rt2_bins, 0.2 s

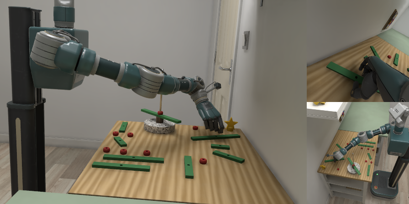R 659 127 25, 26 9 -96, 37 -93 1, 22, tips 17 21 107, 16 73 108, 6 43 74, -10 40 66, -22 39 59. Base. Camera 450 -1143 409, -5 98 -21, 100 6 5

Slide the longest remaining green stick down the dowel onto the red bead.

0 128 124 119 126 128 128 197 128 128 128 128 128 128 128 128 128 128 128 128 128 128 128 128 128 128
